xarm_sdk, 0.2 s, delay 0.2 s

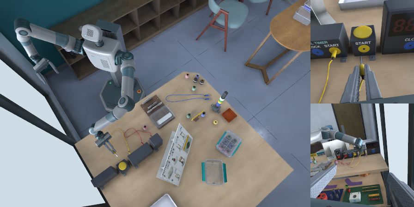R 411 -331 309, 50 84 -21, 78 -54 -33, 128. L 793 361 83, 36 65 -67, 87 -49 0, 12. Base. Camera 977 819 1786, -38 -14 -91, -32 95 -2
right.set_servo_cartesian([410.8, -331.2, 308.7, -122.5, -67.3, -0.2])
right.set_gripper_position(850)
left.set_servo_cartesian([792.7, 361.5, 83.1, 179.8, -47.8, 60.8])
left.set_gripper_position(81)
base.move(0.0, 0.0, 0.0)

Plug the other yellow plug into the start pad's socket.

right.set_servo_cartesian([411.1, -330.8, 308.8, -122.6, -67.3, -0.1])
left.set_servo_cartesian([811.7, 385.2, 57.7, 179.7, -47.9, 55.8])
left.set_gripper_position(0)
base.move(-0.1, -0.1, 0.0)
